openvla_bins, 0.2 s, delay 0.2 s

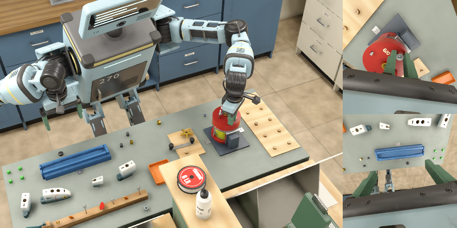R -382 23 1586, 1 71 71, -87 36 -35, 110. L 243 24 1784, 2 70 71, -51 62 -60, 17. Base. Camera 1424, -2 -70 -71

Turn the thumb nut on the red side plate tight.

128 128 128 128 128 128 255 128 128 128 128 127 127 62 128 128 128
